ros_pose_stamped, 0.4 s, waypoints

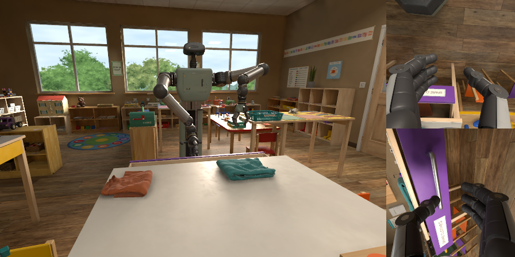R 562 -64 713, 85 1 -53, -53 -3 -85, 38, tips 0 -28 145, 23 27 147, 0 27 147, -23 27 147. L 416 298 881, -1 1 -100, 0 100 1, 47, tips 0 33 145, 23 -32 147, 0 -32 146, -23 -32 146. Base. Camera 1703 -272 1167, -96 16 -23, 16 99 0
right_pose: {position: {x: 0.5617, y: -0.0645, z: 0.7132}, orientation: {x: -0.629, y: 0.608, z: -0.343, w: 0.341}}
right_gripper: {position: 0.0375}
right_thumb: {thumb_x: 0.0000, thumb_y: -0.0285, thumb_z: 0.1448}
right_index: {index_x: 0.0230, index_y: 0.0268, index_z: 0.1466}
right_middle: {middle_x: 0.0000, middle_y: 0.0268, middle_z: 0.1469}
right_ring: {ring_x: -0.0230, ring_y: 0.0274, ring_z: 0.1467}
left_pose: {position: {x: 0.4158, y: 0.2977, z: 0.8813}, orientation: {x: 0.002, y: -1.000, z: -0.005, w: 0.004}}
left_gripper: {position: 0.0471}
left_thumb: {thumb_x: 0.0000, thumb_y: 0.0331, thumb_z: 0.1449}
left_index: {index_x: 0.0230, index_y: -0.0317, index_z: 0.1465}
left_middle: {middle_x: 0.0000, middle_y: -0.0317, middle_z: 0.1462}
left_ring: {ring_x: -0.0230, ring_y: -0.0316, ring_z: 0.1464}
base: {forward: 0.0000, left: 0.0000, turn_left: 0.000}

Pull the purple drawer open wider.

right_pose: {position: {x: 0.6091, y: -0.0644, z: 0.7237}, orientation: {x: -0.629, y: 0.608, z: -0.343, w: 0.341}}
right_gripper: {position: 0.0397}
right_thumb: {thumb_x: 0.0000, thumb_y: -0.0298, thumb_z: 0.1446}
right_index: {index_x: 0.0230, index_y: 0.0275, index_z: 0.1466}
right_middle: {middle_x: 0.0000, middle_y: 0.0279, middle_z: 0.1469}
right_ring: {ring_x: -0.0230, ring_y: 0.0284, ring_z: 0.1467}
left_pose: {position: {x: 0.4157, y: 0.2976, z: 0.8814}, orientation: {x: 0.002, y: -1.000, z: -0.005, w: 0.004}}
left_gripper: {position: 0.0476}
left_thumb: {thumb_x: 0.0000, thumb_y: 0.0334, thumb_z: 0.1450}
left_middle: {middle_x: 0.0000, middle_y: -0.0320, middle_z: 0.1462}
